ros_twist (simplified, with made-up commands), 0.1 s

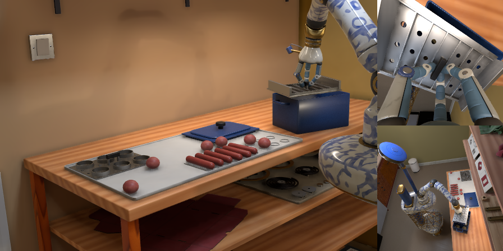R 543 -305 178, 19 -6 -98, -34 -94 -1, 5, tips 0 -18 146, 6 4 145, -4 3 145. Base. Camera -552 1282 505, 72 -64 -25, -67 -74 -4

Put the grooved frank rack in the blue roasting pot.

twist: {linear: {x: 0.021, y: -0.152, z: -0.026}, angular: {x: 0.00, y: 0.00, z: 0.00}}
gripper: {position: 0.011}
thumb: {thumb_x: 0.000, thumb_y: 0.000, thumb_z: 0.000}
index: {index_x: 0.000, index_y: 0.000, index_z: 0.000}
middle: {middle_x: 0.000, middle_y: 0.000, middle_z: 0.000}
cmd_vel: {linear: {x: 0.000, y: 0.000}, angular: {z: 0.00}}
